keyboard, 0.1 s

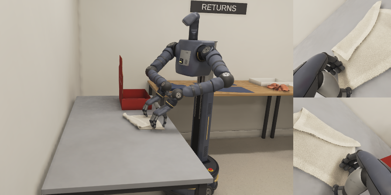R 48 566 1705, 0 100 0, -98 0 -20, 46, tips 15 16 124, 21 78 125, 4 77 125, -13 78 122, -28 77 109. L 91 565 1503, 0 100 0, 98 0 20, 46, tips 15 -16 124, 21 -77 125, 4 -77 125, -13 -78 121, -28 -80 109. Base. Camera 586, 1 25 97, 100 -3 0

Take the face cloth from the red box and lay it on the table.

R> f1 x8 thumb 0 1 0 index 0 -1 0 middle 0 -1 0 ring 0 -1 0 little 0 -1 0 L> f1 x8 thumb 0 -1 0 index 0 1 0 middle 0 1 0 ring 0 1 0 little 0 1 0
